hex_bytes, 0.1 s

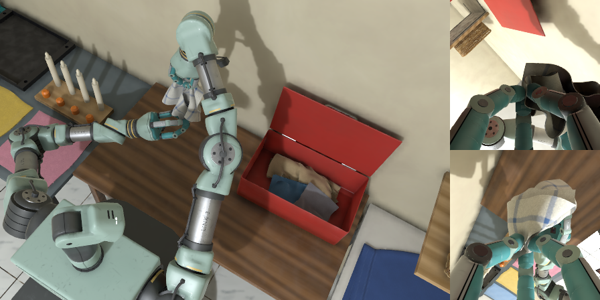R -26 858 742, -10 97 23, -45 16 -88, 3, tips 0 -9 148, 6 6 148, -9 7 149. L -24 1003 700, 94 -35 -3, 2 -1 100, 0, tips 0 9 148, 5 -5 147, -5 -5 148. Base. Camera 1232, 9 85 52, 99 -10 0

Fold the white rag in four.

82E806803800800800E218008008008008008008008008007ED7FB7FF7FC8257F2DDE800800800800800800800800800800800800
